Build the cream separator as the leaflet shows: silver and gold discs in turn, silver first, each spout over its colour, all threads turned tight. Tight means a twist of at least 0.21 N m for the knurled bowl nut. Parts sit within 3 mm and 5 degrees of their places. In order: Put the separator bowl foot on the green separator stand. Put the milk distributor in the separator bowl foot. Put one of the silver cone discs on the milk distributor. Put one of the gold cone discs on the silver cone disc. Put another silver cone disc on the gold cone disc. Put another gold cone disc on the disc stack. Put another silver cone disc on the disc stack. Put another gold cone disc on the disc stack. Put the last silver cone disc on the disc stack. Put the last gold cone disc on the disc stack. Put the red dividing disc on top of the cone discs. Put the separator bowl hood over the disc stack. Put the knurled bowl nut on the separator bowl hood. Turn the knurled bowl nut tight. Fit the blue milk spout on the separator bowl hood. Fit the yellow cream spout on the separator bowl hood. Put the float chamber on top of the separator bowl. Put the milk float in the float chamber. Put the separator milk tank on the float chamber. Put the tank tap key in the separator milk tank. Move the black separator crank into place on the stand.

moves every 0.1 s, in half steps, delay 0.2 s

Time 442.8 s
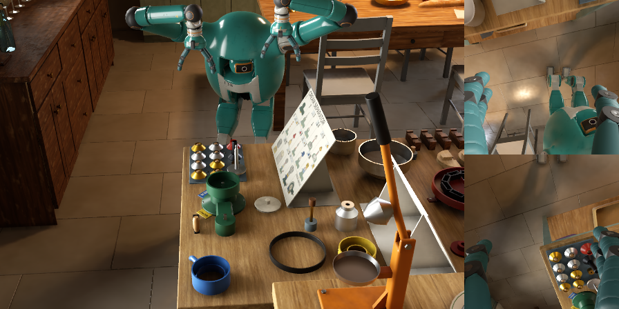C531 R458720785500600500598500480126t500425646i512574647m488574647e393676821 L546706779500600499402500519126t500575645i512426647m488426647e613671801

hold
R500492500e499514489 L500492500e497510487
R502476501e500530474 L499476502e493520468
R502462501499500502500e505532465 L499462502e489520457
R500456500e510522469 L502456501500500500500e485512459
R500460500500500500500e511514478 L500462500e489496475
R498478499e511520480 L500478497e496488492
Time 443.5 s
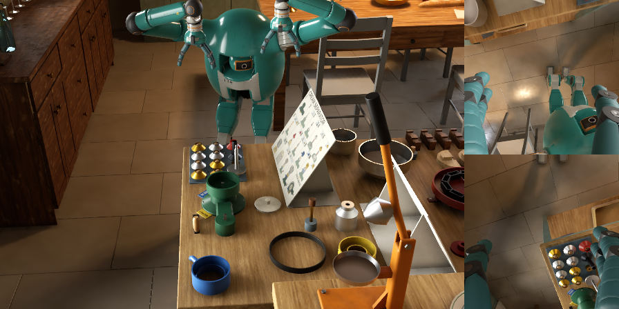C531 R458714785499600499598500480126t500425646i512574647m488574647e394681816 L546700779500600499402500519126t500575645i512426647m488426647e611674795

R498496499e508524484 L500494497e498494496
R500504497503500500500e505518491 Le500502497
R501502498
hold
hold
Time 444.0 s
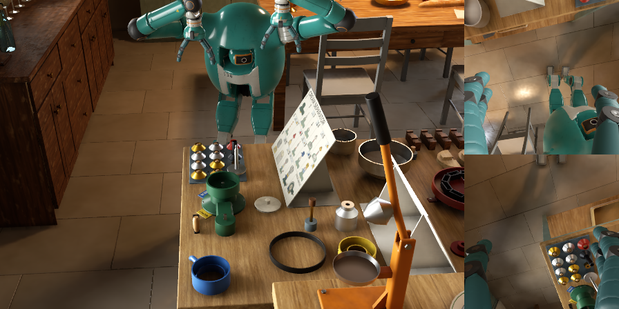C531 R458710785500600500598500480126t500425646i512574647m488574647e396685812 L546696779500600499402500519126t500575645i512426647m488426647e610673792

hold
B500499501
B501497503
B501495505
R497500500 B501494507
B501492508
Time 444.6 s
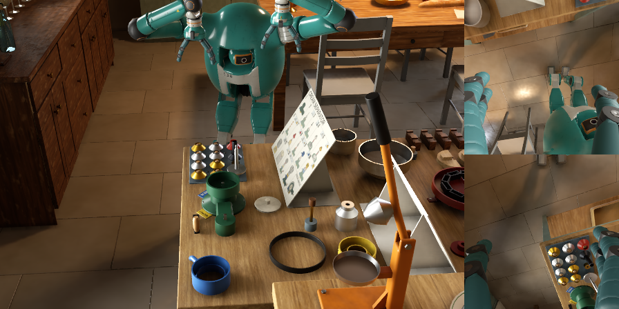C531 R458710785500600500598500481126t500425646i512574647m488574647e396685811 L546696779500600499402500519126t500575645i512426647m488426647e609673792

B502490510
B502488512
B503487514
B503485515
B503484517
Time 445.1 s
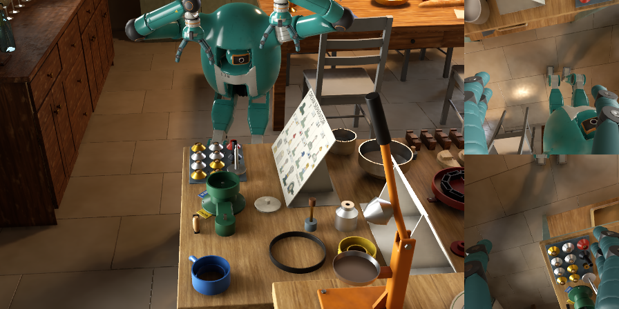C531 R456710783500600500599500484126t500425646i512574647m488574647e394685808 L544696780500600499401500516126t500575645i512426647m488426647e608673796

B504482519
B504481520
B504479522
B504477524
B505476525
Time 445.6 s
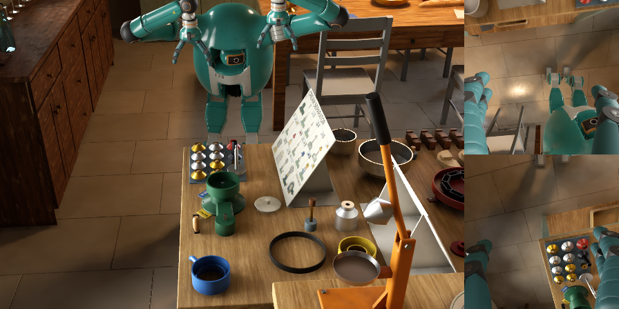C531 R454710780500600500600500491126t500425646i512574647m488574647e390685800 L542696783500600499400500509126t500575645i512426647m488426647e604673802

B506475526
B506473528
B506471530
B506471531
B506470531
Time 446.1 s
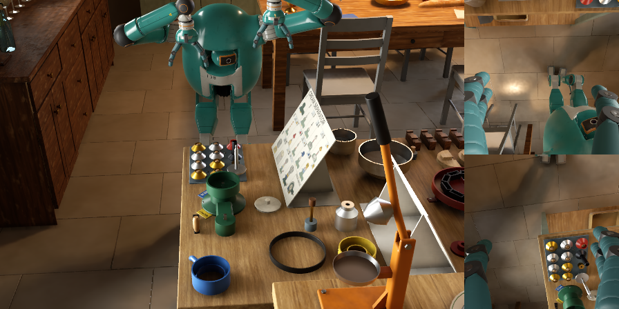C531 R450710775500600500600500500126t500425646i512574647m488574647e385685789 L538696786500600499400500500126t500575645i512426647m488426647e598673811

B507468533
B507467534
B507466536
B508465536
B508464538
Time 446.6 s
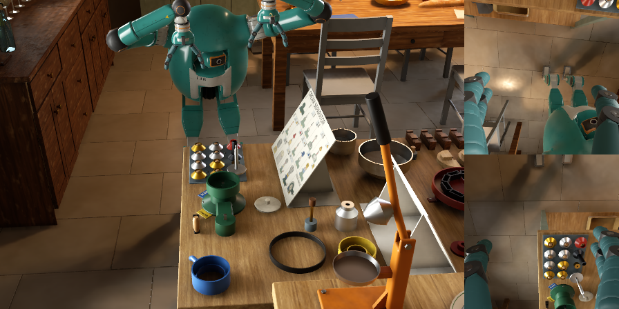C531 R447710768500600500599500512126t500425646i512574647m488574647e380685774 L532696790500600499401500487126t500575645i512426647m488426647e589673822

B508464538
B508463539
B509462540
B509461541
B508461540
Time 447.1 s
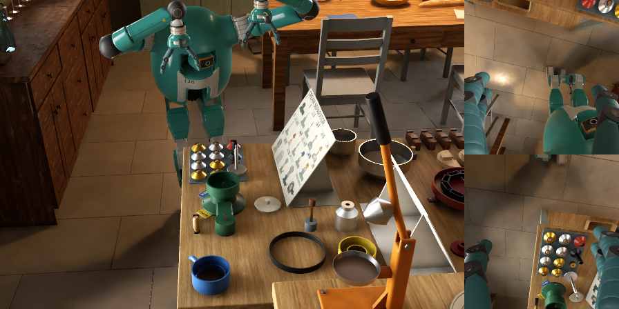C531 R444710760500600500597500526126t500425646i512574647m488574647e377685756 L525696793500600499403500474126t500575645i512426647m488426647e577673833

B508460542
B509459542
B510459543
B509459543
B509459543
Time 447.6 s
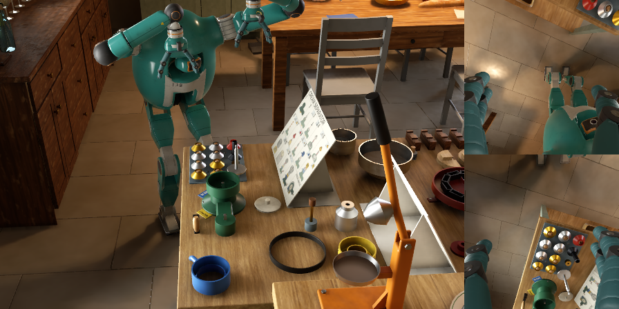C531 R442710751500600500591500541126t500425646i512574647m488574647e376685737 L517696796501600499409500459126t500575645i512426647m488426647e562673843

B509459543
B509459543
B509459543
B510459543
B510459543
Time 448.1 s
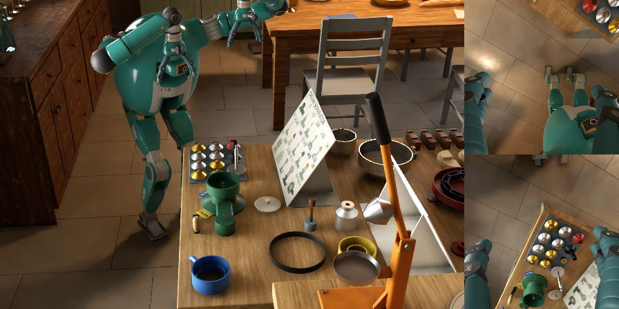C531 R441710740500600500584500555126t500425646i512574647m488574647e379685716 L508696797501600499416500445126t500575645i512426647m488426647e545673851

B509459543
B509459542
B509459542
B509460542
B508461541
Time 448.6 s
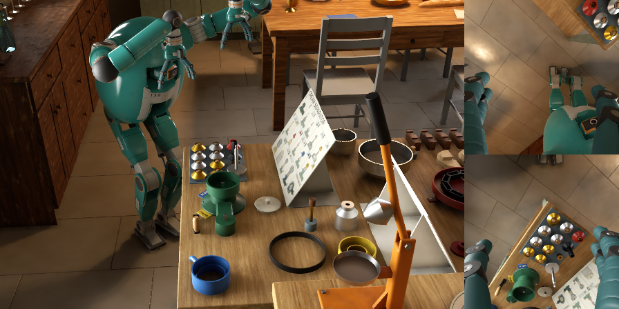C531 R442710730500600500574500567126t500425646i512574647m488574647e385685696 L499696797501600499426500432126t500575645i512426647m488426647e527673856

B508462540
B508462539
B509463539
B508464539
B508464538
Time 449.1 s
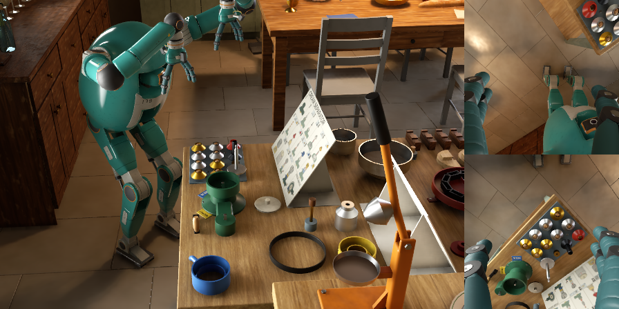C531 R445710720500600500563500578126t500425646i512574647m488574647e393685678 L491696796501600499438500422126t500575645i512426647m488426647e509673858

B508465536
B508466535
B507467534
B506468533
B506469532
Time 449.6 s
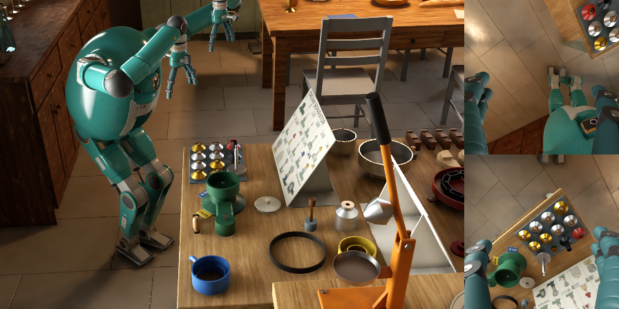C531 R448710712500600500551500586126t500425646i512574647m488574647e403685663 L484696793501600500449500414126t500575645i512426647m488426647e493673858

B506471531
B506472530
B506473529
B506474527
B505476525
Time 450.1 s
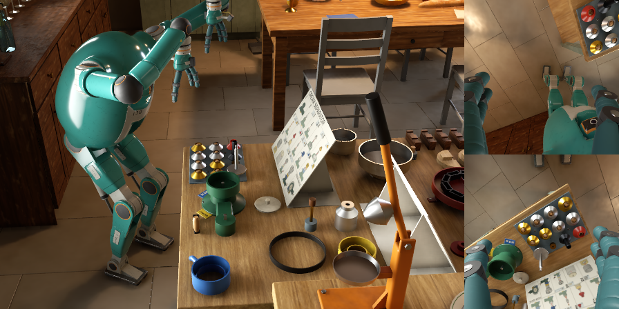C531 R452710706500600500541500591126t500425646i512574647m488574647e413685652 L478696790501600500460500409126t500575645i512426647m488426647e479673856

B504478523
B504479522
B504480521
B504481519
B504483517
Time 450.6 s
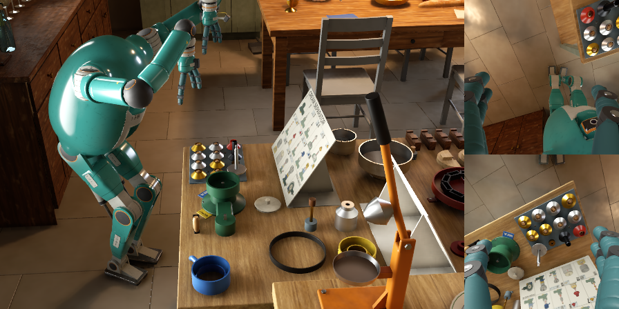C531 R456710701500600500532500595126t500425646i512574647m488574647e422685644 L474696788501600500468500405126t500575645i512426647m488426647e469673853

B503485515
B502487514
B502489512
B502490510
B502492509
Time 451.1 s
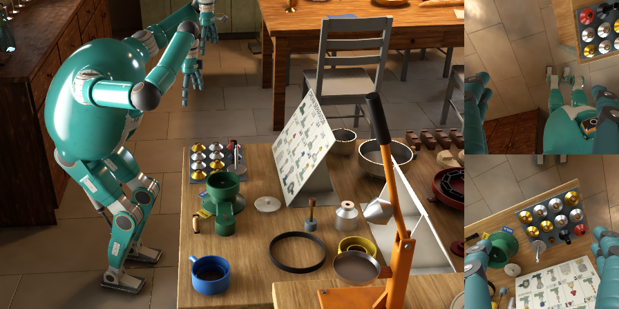C531 R459710698500600500527500596126t500425646i512574647m488574647e428685639 L471696785501600500474500404126t500575645i512426647m488426647e462673850

B501493507
B501495505
B501497503
L500500500
hold
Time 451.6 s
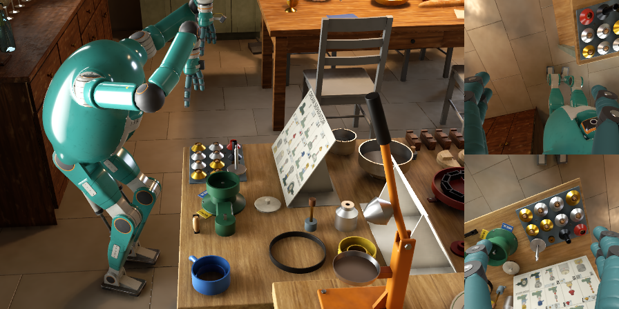C531 R460710697500600500523500597126t500425646i512574647m488574647e431685636 L470696784501600500477500403126t500575645i512426647m488426647e459673849

hold
hold
hold
hold
R512510495t500507500i500493500m500493500e495496496
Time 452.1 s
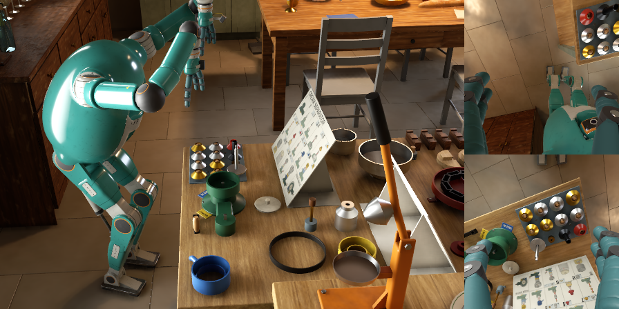C531 R460710697500600500523500597126t500425646i512574647m488574647e432685636 L470696784501600500477500403126t500575645i512426647m488426647e459673849

R527522489t500512500i500488500m500488500e491490492
R542532480t500511500i500489500m500489500e486486486
R554538475503498500500t500509499i500490499m500490499e487490487
R559542473504498498500t500507500i500489500m500489500e489490488
R559544473503498497500t500506500i500489500m500489500e492492494
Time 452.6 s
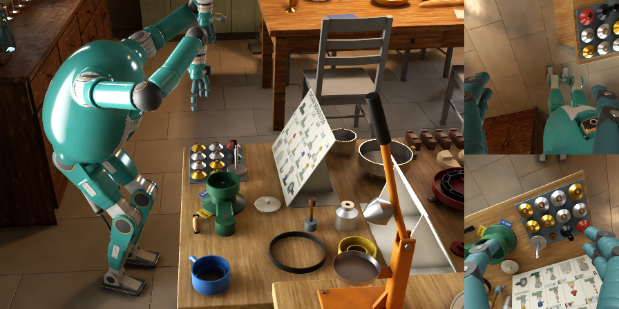C531 R467715694500600500523500597109t500436646i512562647m488562647e430684635 L470696784501600500477500403126t500575645i512426647m488426647e459673849

R559544473503498497500t500506500i500488500m500488500e500504497
R557546475t500506500i500489500m500489500e507516501
R556550473504498498500t500507500i500489500m500489500
R554548475t500508500i500488500m500488500
R552552475503498497500t500509500i500488500m500488500
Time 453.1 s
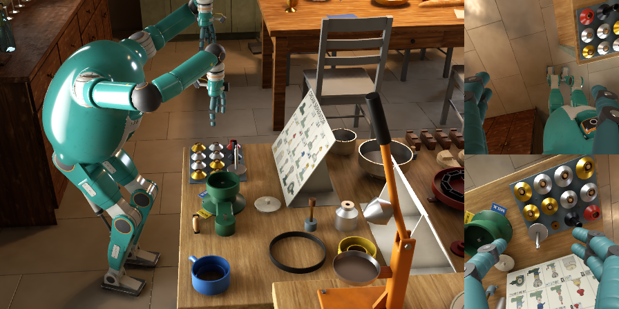C531 R483727687500600503521497598083t500446646i512546647m488546647e429684634 L470696784501600500477500403126t500575645i512426647m488426647e459673849

R549554478t500509500i500488500m500488500
R545558480t500509500i500489500m500489500
R539560481501500498500t500509500i500495500m500495500
R523550488t500511500i500495500m500495500
R509534495t500512500
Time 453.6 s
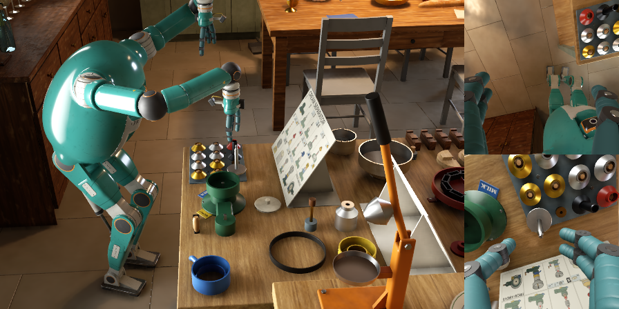C531 R496742681501600505520495598054t500459646i512529647m488529647e433692636 L470696784501600500477500403126t500575645i512426647m488426647e459673849

R503518500t500503499i500496499m500496499
Rt500511497i500490497m500490497
R499500502t500503499i500498499m500498499
Rt500512498i500493499m500493499
Rt500500501i500505501m500505501
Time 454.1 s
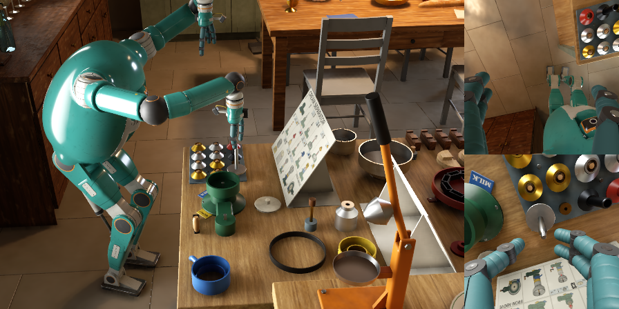C531 R498748680502600506520494598038t500469645i512524646m488524646e434697637 L470696784501600500477500403126t500575645i512426647m488426647e459673849

hold
hold
Ri500503501m500503501
hold
hold
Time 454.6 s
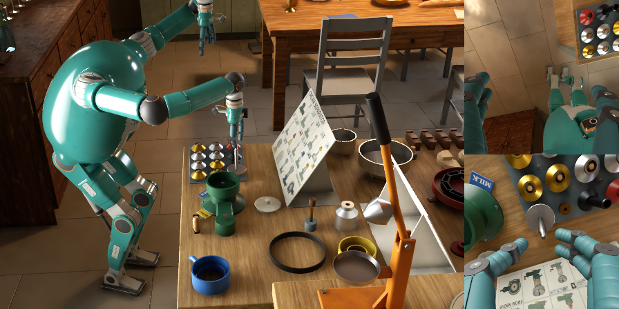C531 R498748680502600506520494598036t500474645i512526646m488526646e434697636 L470696784501600500477500403126t500575645i512426647m488426647e459673849

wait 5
R500514500t500504500i500495500m500495500
R500532500
R499554502i500495500m500495500e498520499
R499570502t500504501i500495500m500495500e500526500
R500576500t500504501i500495500m500495500e500532500
R498574499t500504500i500495500m500495500e500536500
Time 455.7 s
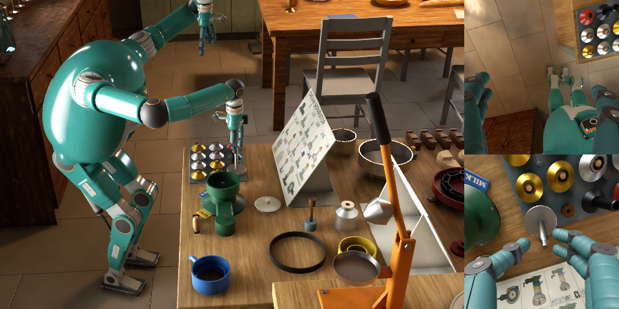C531 R498756680502600506520494598028t500477645i512522647m488522647e434699636 L470695784501600500477500403126t500575645i512426647m488426647e459673849

R500552500t500506500i500495500m500495500e500524500
R499534502500498500500t500506500i500495500m500495500
R500516500t500505500i500495500m500495500
R500504500t500506500i500495500m500495500
Rt500506500i500495500m500495500
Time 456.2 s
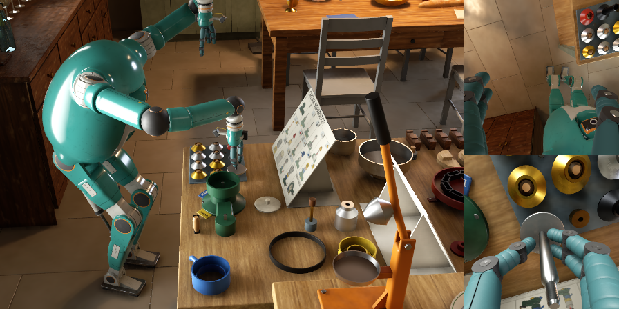C531 R498771680501600506519494598013t500485646i512515647m488515647e434706637 L470696784501600500477500403126t500575645i512426647m488426647e459673849

Rt500505500i500495500m500497500
Rt500500499i500494500m500500499
Ri500497500m500500499
Rt500506497i500497498m500494498
R500498500t500511496i500496497m500492497
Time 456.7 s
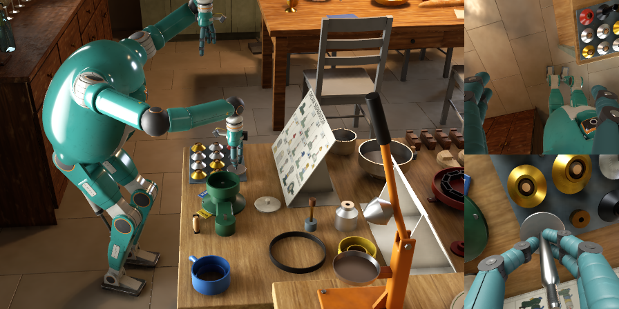C531 R498771680502600506519494598005t500488646i512509647m488512647e434707636 L470696784501600500477500403126t500575645i512426647m488426647e459673849

R500484500m500492498
R500470500t500509497
R501464498i500495498
R499464494t500507497m500492497
R497458479t500508497
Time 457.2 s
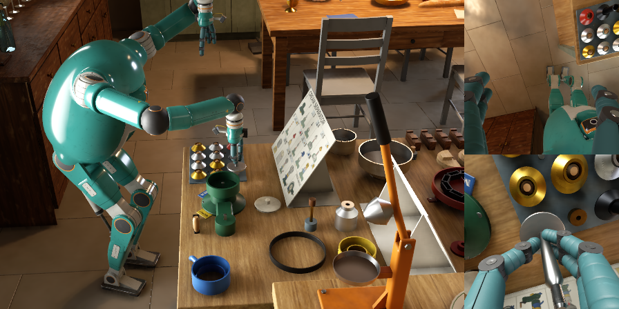C531 R498767680502600506519494598002t500491645i512508646m488511647e434705636 L470696784501600500477500403126t500575645i512426647m488426647e459673849

R491452461t500509496i500494497m500491496
R484442440t500510495i500493497m500490496
R480434424t500511495
R477430411i500493497
R477436406e451466462
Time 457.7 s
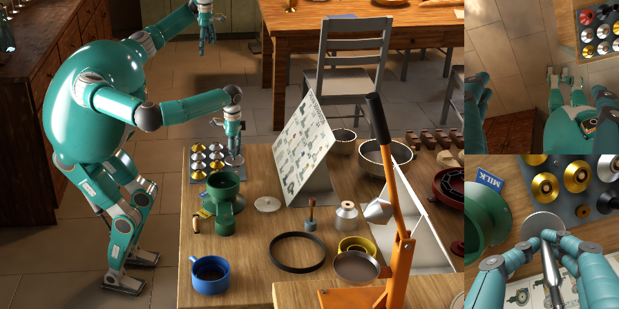C531 R496754670502600506519494598001t500491645i512508646m488511647e430700632 L470696784501600500477500403126t500575645i512426647m488426647e459673849

R474450403e451470465
R474466403e451480468
R475494414e456496472
R479518431e467506478
R486526460e480508486
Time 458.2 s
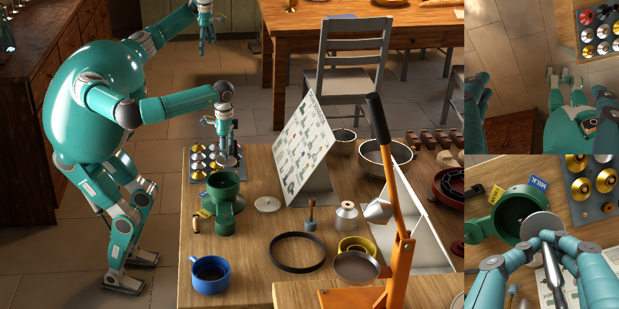C531 R489742645502600506519494598000t500492645i512505645m488511647e417692622 L470696784501600500477500403126t500575645i512426647m488426647e459673849

R494524482e488508493
R498514496e498500499
hold
hold
hold
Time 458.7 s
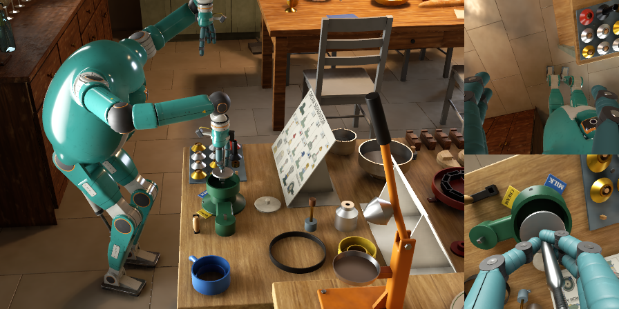C531 R486747637501600506519494598000t500492645i512505645m488511647e412694618 L470696784501600500477500403126t500575645i512426647m488426647e459673849

hold
R498500499504500498500
R498502496508500496500
R497506495511500493500
R498508496511500493500
R500508497
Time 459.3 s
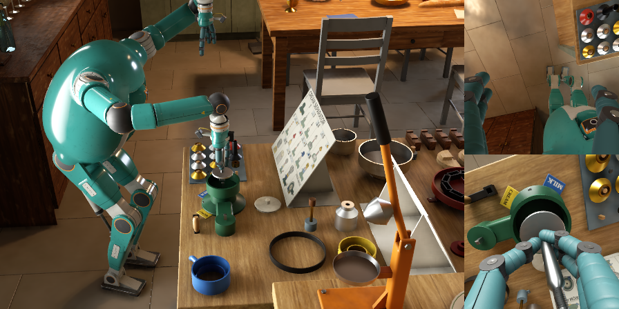C531 R486747637503600509519491598000t500492645i512505645m488511647e411694618 L470696784501600500477500403126t500575645i512426647m488426647e459673849

R501508498
R500510500
R500510500
R500510500
R500510500
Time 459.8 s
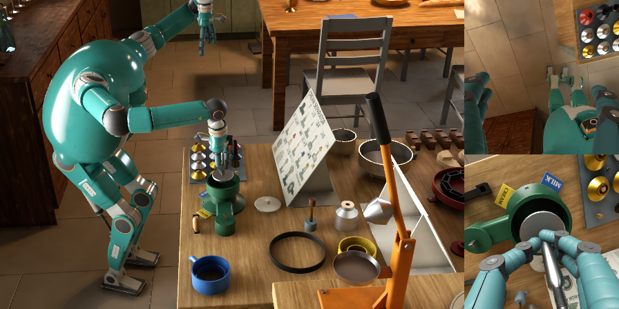C531 R486750636505599513519486597000t500492645i512505645m488511647e409695617 L470696784501600500477500403126t500575645i512426647m488426647e459673849

R500510500
R500510500
R500510500
R499510502
R499508502
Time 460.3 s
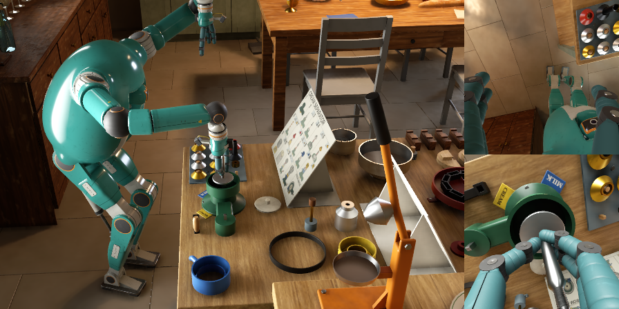C531 R486753636505599513519486597000t500492645i512505645m488511647e409696616 L470696784501600500477500403126t500575645i512426647m488426647e459673849

R500508500
R500508500
R500506500
R498504499
hold
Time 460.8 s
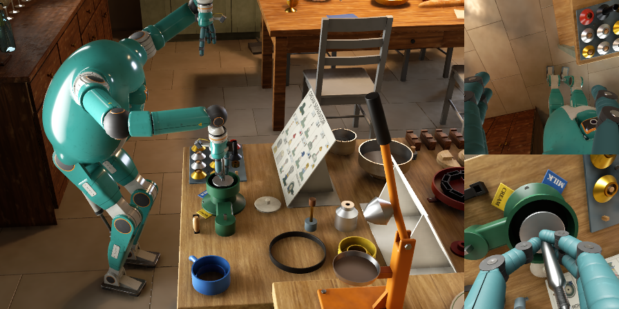C531 R486756637506599513518486597000t500492645i512505645m488511647e409698616 L470696784501600500477500403126t500575645i512426647m488426647e459673849

R500498500
hold
hold
R500500500
hold
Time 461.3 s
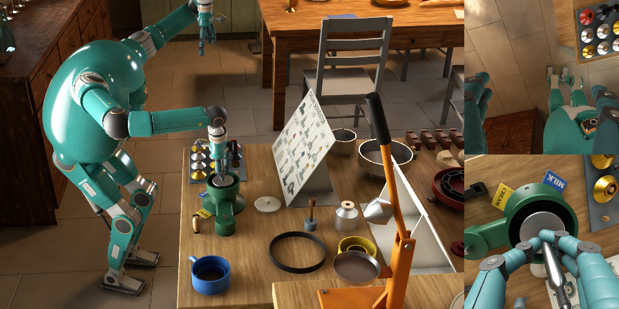C531 R486756637505599513519486597000t500492645i512505645m488512647e409698616 L470696784501600500477500403126t500575645i512426647m488426647e459673849

hold
Rt500508496i500497499m500491496
R500498500t500500499i500504501m500498498
Rt500488500i500514501m500508499
R500494500t500483501i500519502m500512500
R500480500t500484501i500520502m500512500
R500460500i500515501m500509499
R500436500t500497500i500505500m500503500
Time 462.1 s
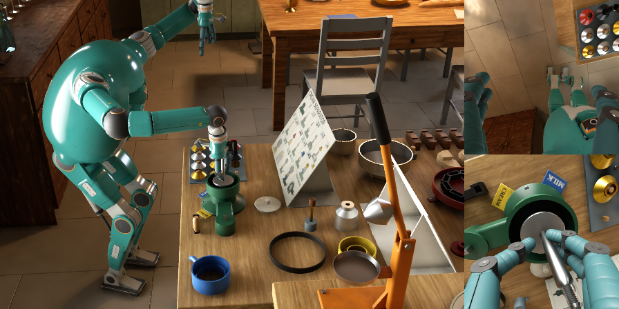C531 R486755636505599513518486597021t500480645i512517646m488520647e409697616 L470696784501600500477500403126t500575645i512426647m488426647e459673849

R500416500
R500416500i500498500
R500432503m500499500
R504446517
R509458536
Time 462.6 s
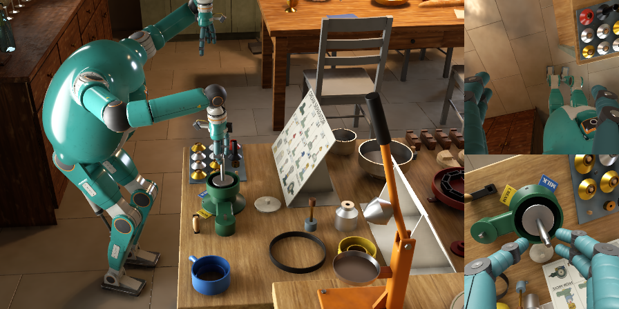C531 R486736636506599513518486597034t500475646i512525646m488525647e409692617 L470696784501600500477500403126t500575645i512426647m488426647e459673849

R515472570499496502500e528482520
R518488598499492502500
R517508615496488502500
R517528618496488502500
R517542618496488502500
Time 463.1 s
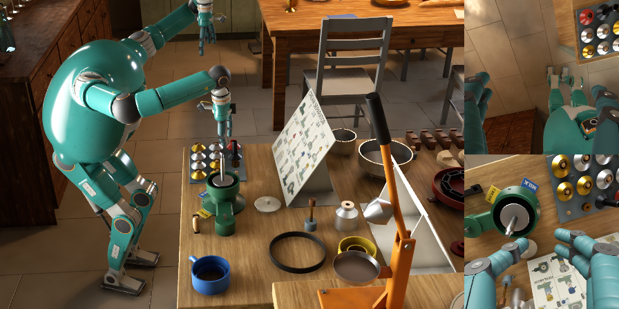C531 R489729653504599513515487598033t500475646i512524646m488525647e416688622 L470696784501600500477500403126t500575645i512426647m488426647e459673849

R515550614496486502500e557518547
R514556612494486501500e555520550
R513558610494488501500e552518556
R512562608496488502500e553526562
R513562604497488500500e550530565
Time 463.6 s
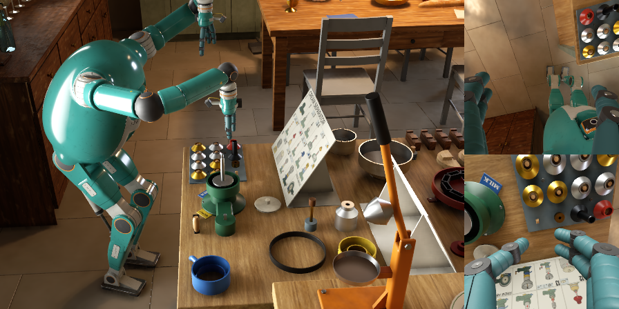C531 R493741684502600507503493600033t500475646i512524646m488525647e431692634 L470696784501600500477500403126t500575645i512426647m488426647e459673849

R510568601497490500500e546534567
R510556589497492500500
R508548569
R504538545
R502528523
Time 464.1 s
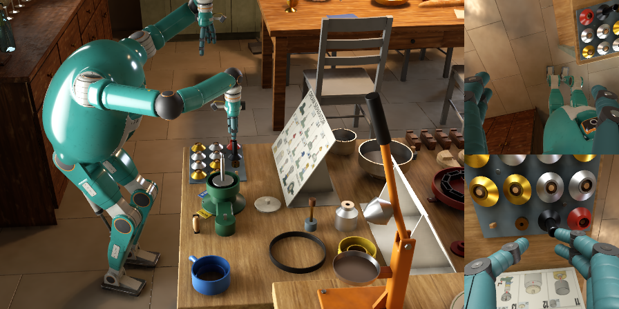C531 R496757710500600504494496600033t500475646i512524646m488525647e444699651 L470696784501600500477500403126t500575645i512426647m488426647e459672849

R501520506
R500512500
hold
R500500500
hold
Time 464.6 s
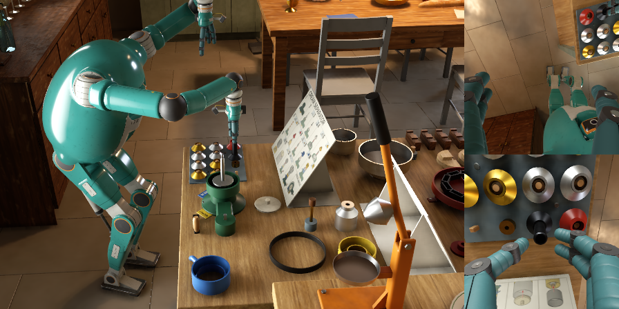C531 R496763714500600504494496600033t500475646i512524646m488525647e446704656 L470696784501600500477500403126t500575645i512426647m488426647e459673849

R501502498t500505500i500496500m500496500
R500514497i500495500m500495500
R501526496t500505500m500495500
R501530496501500498500t500505500i500495500m500495500
R501526498t500505500i500495500m500495500
R501516498t500505500i500495500m500495500
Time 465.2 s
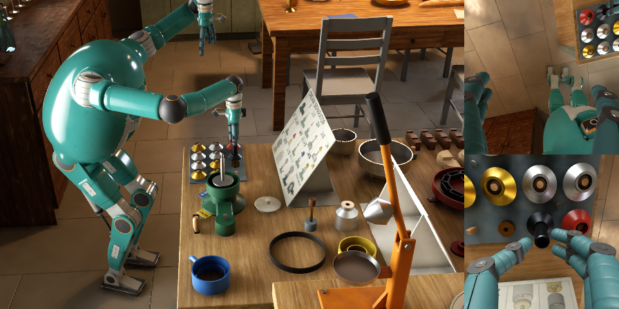C531 R496766714500600505494496600024t500480646i512520646m488520647e446705656 L470696784501600500477500403126t500575645i512426647m488426647e459673849

R500506500t500505500i500495500m500495500
Rt500505500i500495500m500495500
Rt500500499i500495500m500499500
Rt500505498i500497499m500496499
Rt500510496i500494497m500492497
